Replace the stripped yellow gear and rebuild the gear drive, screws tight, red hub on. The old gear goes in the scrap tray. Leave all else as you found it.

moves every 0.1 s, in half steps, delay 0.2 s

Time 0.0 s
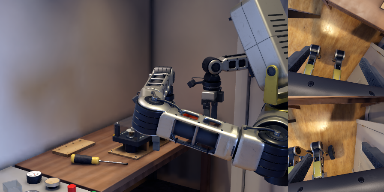C514 R567626648500600500536500593110e637567662 L520624583500600500536500593110e509579513

hold
R500496500 L500496500
R500486500e500486500 L500486500e500486500
R500472500e500472500 L500474500e500472500
R500462500e500462500 L500462500e500462500
R500454500e500458500 L500454500e500458500
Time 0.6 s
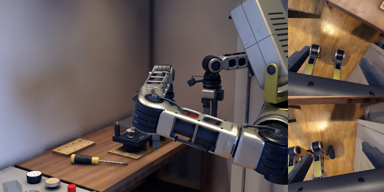C514 R567623648500600500536500593110e637564662 L520620583500600500536500593110e509576513

R500446500e499454498 L500446500e502452501
R500456500e499458498 L500456500e500458500
R500464500e500462500 L500462500e500462500
R500464500e500462500 L500462500e500462500
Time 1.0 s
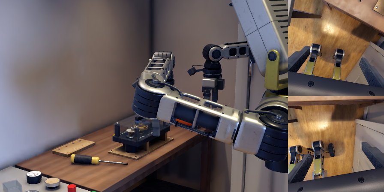C514 R567612648500600500536500593110e637555662 L520610583500600500536500593110e510567513

R500464500e500462500 L500462500e500462500
R500462500e500462500 L500464500e500462500
R500462500e500462500 L500464500e500462500
R500462500e500462500 L500462500e500462500
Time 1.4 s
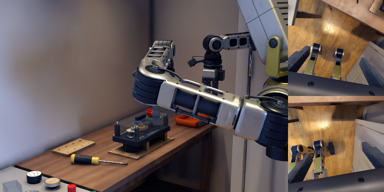C514 R567604648500600500536500593110e637546662 L520601583500600500536500593110e510558513

R500462500e500462500 L500462500e500462500
R500464500e500462500 L500464500e500464500
R500464500e500462500 L500464500e500464500
R500464500e501464502 L500464500e500464500
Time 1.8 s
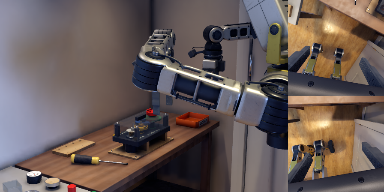C514 R567596648500600500536500593110e637538662 L520593583500600500536500593110e510550513

R500472500e499466502 L500472500e498466499
R500488500e499478502 L500486500e498480499
R500498500
hold
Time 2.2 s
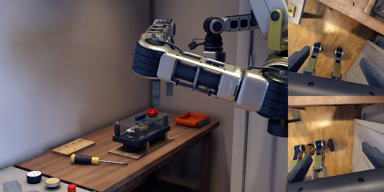C514 R567590648500600500536500593110e637531662 L520587583500600500536500593110e509543513

hold
hold
hold
B505500501
B518500505
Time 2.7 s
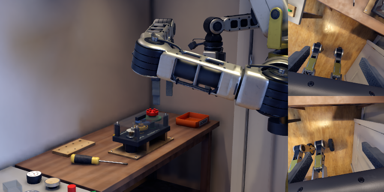C514 R567590648500600500536500593110e637531662 L520587583500600500536500593110e509543513

B534500510
B545501513
B548501513
B543500512
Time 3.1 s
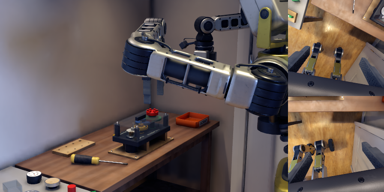C514 R552590652500600500534500594110e622531668 L506587585500600500534500594110e498543514

B532500509
B515500504
hold
hold
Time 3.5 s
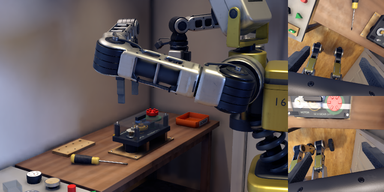C514 R534590655501600500531500595110e605531673 L491588588501600500531500595110e485543516

hold
hold
hold
hold
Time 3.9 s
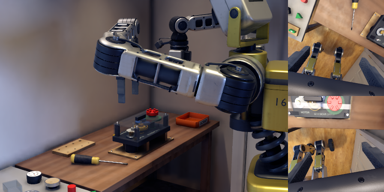C514 R536590655500600500531500595110e606531673 L492587587500600500531500595110e486543516

hold
L497500503502502501500
L492502508505504505500
L486502516510508506500
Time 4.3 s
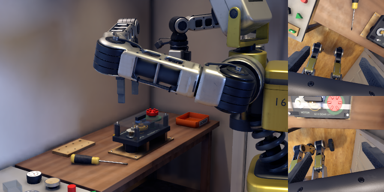C514 R536590655500600500531500595110e606531673 L492587588500600501532499595110e486543516

L479502524515512509500
L473502532518514514500
L467498538524518519500
L460494544527524524500
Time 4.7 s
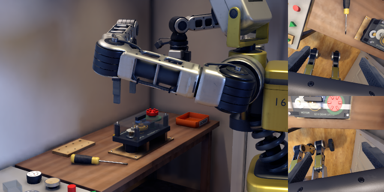C514 R536590655500600500531500595110e606531673 L488588593493599511540492591110e485544516

L453488550529528530500
L453480556530532535500
L451470558532536541500
L451460558533542547500
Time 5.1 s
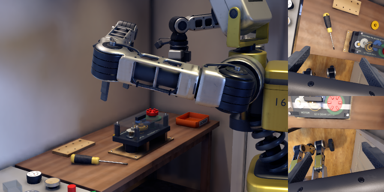C514 R536590655500600500531500595110e606531673 L478585604477591535561485578110e484547514

L453448558533544555500
L460436558531546564500
L469426556530550573500e495520481
L484420550527552580500e495524481
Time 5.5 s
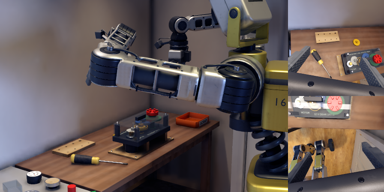C514 R536590655500600500531500595110e606531673 L468574617462565566586500550110e483549510

L499416544525550585500e496522485
L516420537524550589500
L535430532520550592500
L552446525516548593500
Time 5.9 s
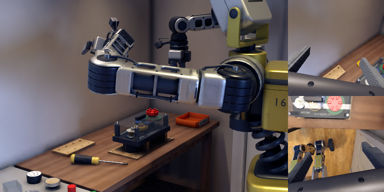C514 R536590655500600500531500595110e606531673 L468556627464524590584551520110e482554506

L567460517515548595500
L578474506514548600500
L589486491514548606500
L597496474516548614500
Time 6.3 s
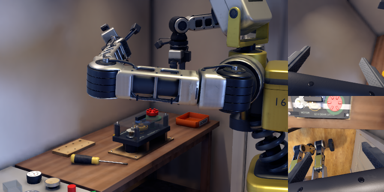C514 R536590655500600500531500595110e606531673 L482547631494496600532595506110e482556504

L601510459518550622500
L595530444519550627500
L583554432519552627500
L569574424516554624500
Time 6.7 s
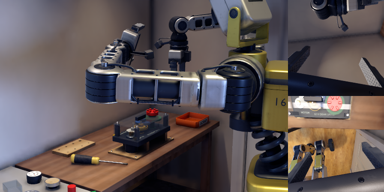C514 R536590655500600500531500595110e606531673 L503549622536497593448583523110e482557499

L549588419512554617500
L527598414509556611500
L506604412505558604500
L486604409500558595500e504498476
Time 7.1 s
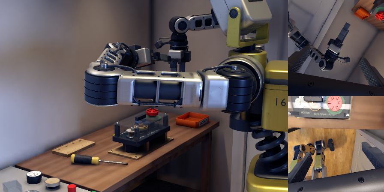C514 R536590655500600500531500595110e606531673 L514568604559533574420512559110e483556492

L467596407494558588500e504502476
L453586409490556581500e504502476
L443572412486552572500e505498478
L438560413481548563500e504496484
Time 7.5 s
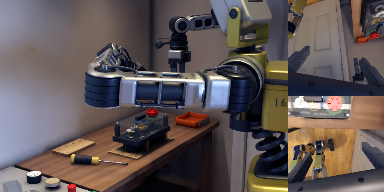C514 R536590655500600500531500595110e606531673 L508590584549573548460470587110e483556486

L437546417478544556500e504494484
L438534423477538547500e504498484
L442524430477534539500e504496484
L448516437478528533500e503498489
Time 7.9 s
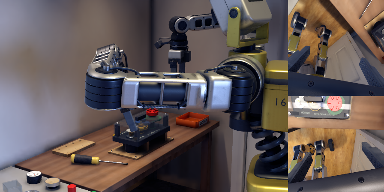C514 R536590655500600500531500595110e606531673 L494601566524594523505476597110e484556481

L455508446481522528500e503500489
L463504456483518521500e502498493
L472502466486514516500e501498498
L481502476490510511500e501500498
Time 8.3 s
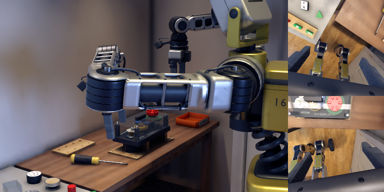C514 R536590655500600500531500595110e606531673 L483603553506600505526493596110e485556479

L488500487493506506500
hold
hold
L500500500
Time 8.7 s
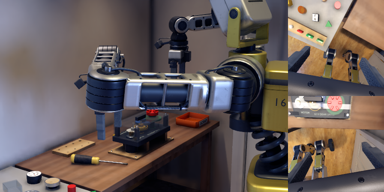C514 R536590655500600500531500595110e606531673 L480603550500600500532500595110e485555478

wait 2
R498502501
R495504503499498504500
R489506505500494508500
R484510508499492513500
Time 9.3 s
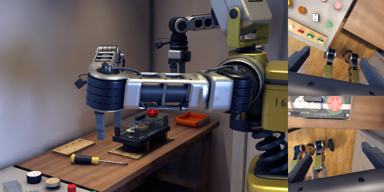C514 R535590655499600500531501595110e606532673 L480603550500600500531500595110e485555478

R476512511500490516500e510518506
R468514513499486521500e510524508
R460516515500482525500e511538511
R453518517502478531500e513546511
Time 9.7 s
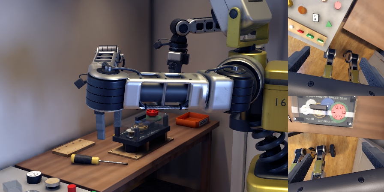C514 R530593657487599499522504597110e608536675 L480603550500600500531500595110e485555478

R448518514505476536500e511552510
R440516510508472539500e511562511
R433514505509468543500e504564509
R427508499512466546500e500574508
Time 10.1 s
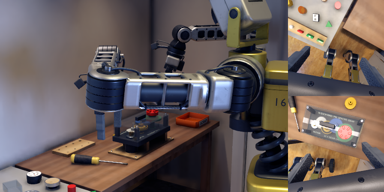C514 R519597660462592498502504600110e610548677 L480603550500600500531500595110e485555478

R420500488517462549500e496580507
R415494477523460554500
R414486465528458559500e481582499
R410468449532456566500e472584495
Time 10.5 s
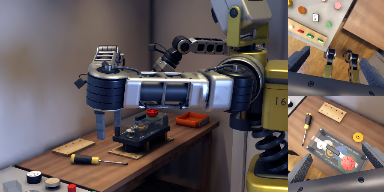C514 R501597658432573493475486596110e609565678 L480603550500600500531500595110e485555478

R409444437540456572500e461580492
R418420433548460578500e456568489
R433400435555466583500e456550491
R452386436562470585500e457532493
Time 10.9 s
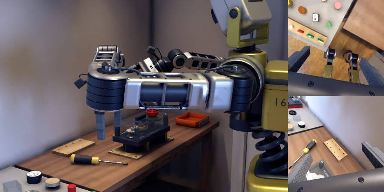C514 R482586646407532482466442574110e601582677 L480603550500600500531500595110e485555478

R473380429567472588500e455518495
R494384417571474589500e456510497
R516398403575476588500
R532414388579474587500
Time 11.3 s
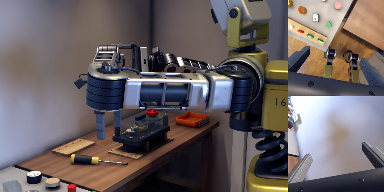C514 R475560629408483464507404528110e590587676 L480603550500600500531500595110e485555478

R548438378579472589500
R561466372579470589500
R572496373579468587500
R576524382579466587500
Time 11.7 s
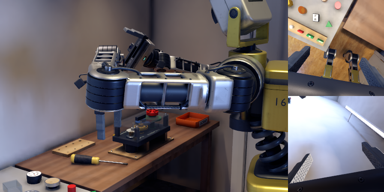C514 R485546603440463429567428481110e579586675 L480603550500600500531500595110e485555478

R574554396578462583500
R571578415577460579500
R562594438576458575500e453464494
R550606462576456569500e455456495
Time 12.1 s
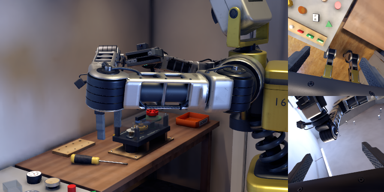C514 R501557579482490402598497482110e567583673 L480603550500600500531500595110e485555478

R538610488575456563500e459458492
R526610512571456558500e462462489
R513602532570458552500e469462492
R500590548568460544500e465460486
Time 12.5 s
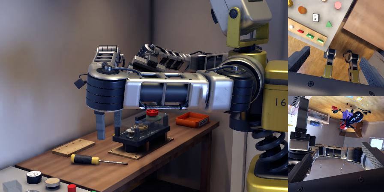C514 R510581575507543410586543527110e558574672 L480603550500600500531500595110e485555478

R491576560566462536500e470462487
R485562568562466531500e477462490
R480548572557470526500
R478534572553472521500
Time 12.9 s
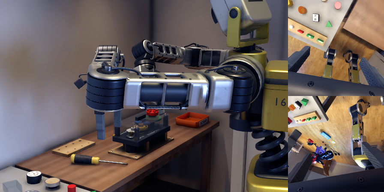C514 R508598588510583445558540571110e552565669 L480603550500600500531500595110e485555478

R479520568548476516500
R479510561541482514500
R481504555536486511500
R485500545531488508500
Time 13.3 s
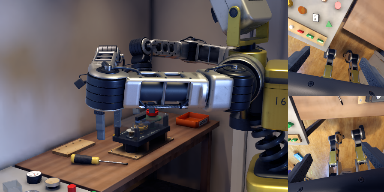C514 R504603603504598480539517590110e549560667 L480603550500600500531500595110e485555478

R488498534522490506500
R492498523516494504500
R495498512509498502500
R499500504
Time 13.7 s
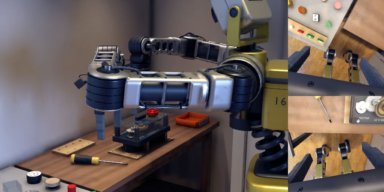C514 R501603611500600498532501595110e548556666 L480603550500600500531500595110e485555478

hold
R500500500500500500500
hold
B500500499
B502500493
B506500482
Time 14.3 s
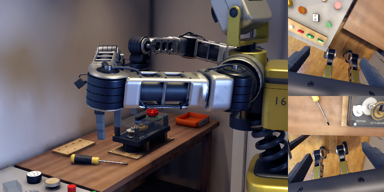C514 R501603612500600500532500595110e548556666 L480603550500600500531500595110e485555478

L500500500 B510500470
R501502502 L501500502 B514499458
L501500502 B518499447
B521499438
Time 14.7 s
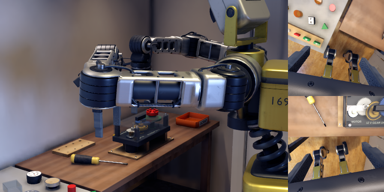C514 R502603618500600500538500593110e554556671 L478603558500600500538500593110e476555489

R501500502 B523499432
B524498428
L501500502 B525498426
B525498426
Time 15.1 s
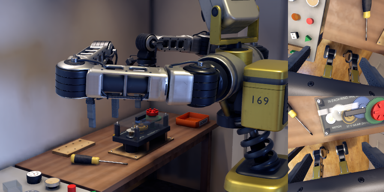C514 R509603637500600500555500583110e571556679 L473603583500600500555500584110e457555517

B524499428
B522499433
B520499440
B517499449
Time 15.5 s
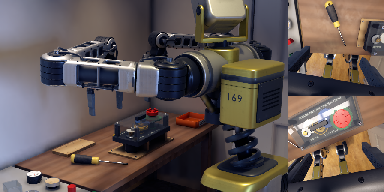C514 R521603657500600500573500569110e590556683 L474603612500600499572500569110e443555551

B513499460
R499500498 L499500498 B510499471
B506500483
R498500499 L498500499
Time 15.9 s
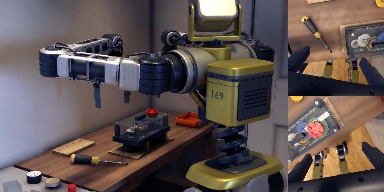C514 R531603668500600500582500558110e602556684 L478603631500600499582500558110e439555572

hold
hold
L502500499
hold
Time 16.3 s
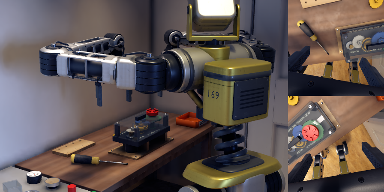C514 R532603669500600500583500556110e602556684 L478603633500600500583500556110e438555573

hold
R487502499500494500460 L498504486500500500460
R473504499500486500460 L496512468500500500460
R450506497500474500462 L491520442500500500460
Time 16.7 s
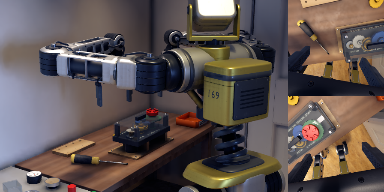C514 R532603669500600500583500556109e601556684 L478603632500600500583500556110e438555572

R429510496500464500500 L489526428500500500460
R426522495500462500500 L490522439500500500460
R437534496500466500500 L493514458500500500483
R463536500501480502500 L499506480
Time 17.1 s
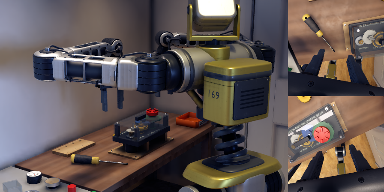C514 R519605668500600500568500573057e588558683 L476608620500600500583500556025e435558559

R487532499
R500520500 L500500500
R500506500
hold
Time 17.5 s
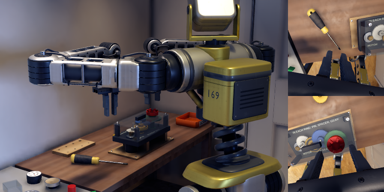C514 R512613668500600500559500581057e583561682 L476609616500600500583500556018e434558557

hold
R500508500
R499520498
R499534498
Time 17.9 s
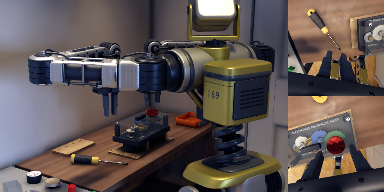C514 R512613668500600500559500581057e583561682 L475609616500600500583500556018e434558557

R500540500
R500536500
R500526500
R500514500
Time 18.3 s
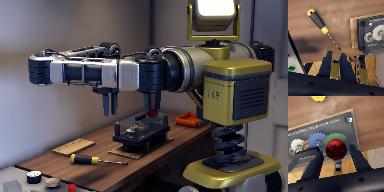C514 R512621668500600500559500581057e583565682 L475609616500600500583500556018e434558557

hold
R500500500
R500498500500500500460
R500498500500500500460
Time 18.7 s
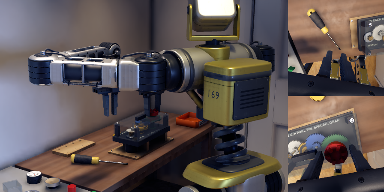C514 R512623668500600500559500581057e583566682 L475609616500600500583500556018e434558557

R500500500500500500490
R500500500500500500490
R500500500500500500490
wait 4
R500490500
R500482500
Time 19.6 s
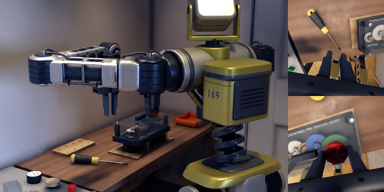C514 R512623668500600500559500581047e583566682 L475609616500600500583500556018e434558557

R498478501
R498468501
R500458500
R501466504499504498500
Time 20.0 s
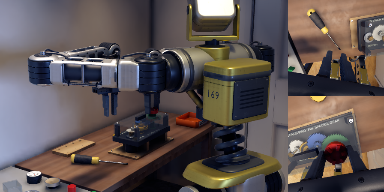C514 R512618668499600500559501581047e583564682 L475609616500600500583500556018e434558557

R500478515499532498500
R498492523500564500500
R496502532500588500500
R496508538500598500500
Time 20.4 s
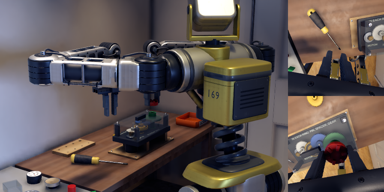C514 R512613671500600500577500564047e583561682 L475609616500600500583500556018e434558557

R496510540502602499500
R496508540502604499500
R494508541500604500500
R494508541501602502500
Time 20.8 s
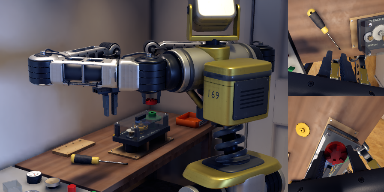C514 R511615680500600500600500492047e583562682 L475609616500600500583500556018e434558557

R496508540501602502500e500498500
R496508540500604500500
R496508540500604500500
R494508539502602499500
